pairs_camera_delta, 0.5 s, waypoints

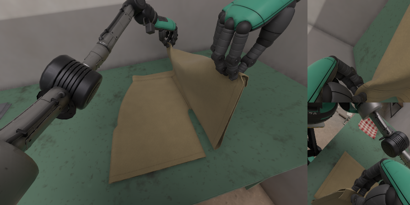R 151 -59 244, 8 70 70, -96 24 -12, 0, tips 16 42 123, 22 57 125, 5 58 125, -13 52 122, -28 53 110. L 69 -263 609, 16 42 89, -93 36 0, 0, tips 16 -41 123, 22 -57 125, 4 -56 126, -12 -51 122, -28 -53 109. Base. Head 18 32. Camera 1202, -7 -71 -70

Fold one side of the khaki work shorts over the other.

R: position x=-46 y=+34 z=+8 rotation rx=+1.1 ry=+2.7 rz=-2.9 grip=-1 thumb thumb_x=+2 thumb_y=+19 thumb_z=-9 index index_x=-2 index_y=-13 index_z=-5 middle middle_x=+0 middle_y=-7 middle_z=-4 ring ring_x=+0 ring_y=+0 ring_z=+0 little little_x=+0 little_y=+0 little_z=+0 | L: position x=-37 y=+18 z=-3 rotation rx=+0.7 ry=+2.9 rz=-2.4 grip=-1 thumb thumb_x=+0 thumb_y=-7 thumb_z=-3 index index_x=-1 index_y=+6 index_z=-2 middle middle_x=+0 middle_y=+3 middle_z=-2 ring ring_x=+0 ring_y=+0 ring_z=+0 little little_x=+0 little_y=-1 little_z=+0 | base forward=+0 left=+0 turn_left=+0.0 | head pan=-0.1 tilt=+0.1
